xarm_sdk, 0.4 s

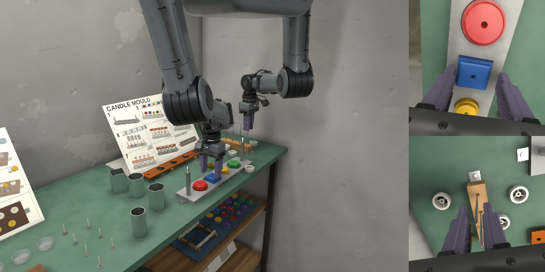R 296 -394 120, 0 0 -100, -17 99 0, 20. L 191 -65 47, 0 0 -100, 99 17 0, 56. Base. Camera -459 534 521, 71 -61 -35, -66 -75 0
right.set_servo_cartesian([295.9, -394.2, 119.8, -179.9, 0.0, -170.4])
right.set_gripper_position(183)
left.set_servo_cartesian([190.9, -64.6, 47.0, 179.8, 0.2, 99.7])
left.set_gripper_position(506)
base.move(0.0, 0.0, 0.0)

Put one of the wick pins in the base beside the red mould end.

right.set_servo_cartesian([296.1, -393.8, 119.6, -179.9, 0.0, -170.4])
left.set_servo_cartesian([243.7, 20.7, 74.1, 179.8, 0.1, 93.4])
left.set_gripper_position(584)
